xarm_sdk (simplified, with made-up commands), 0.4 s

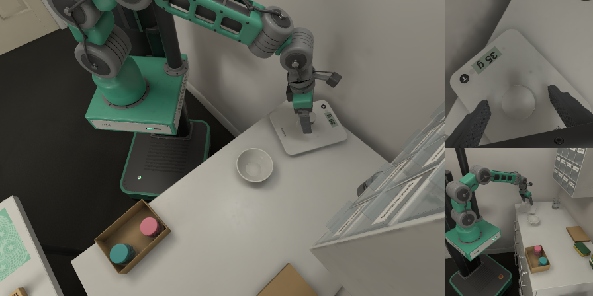R 134 611 73, 5 38 -92, 99 -12 0, 86. Camera 583 382 704, -45 -4 -89, -9 100 0
arm.set_servo_cartesian([133.8, 611.4, 72.8, 179.9, -22.6, 83.2])
arm.set_gripper_position(666)

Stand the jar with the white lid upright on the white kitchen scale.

arm.set_servo_cartesian([132.7, 598.6, 104.2, 180.0, -22.6, 83.2])
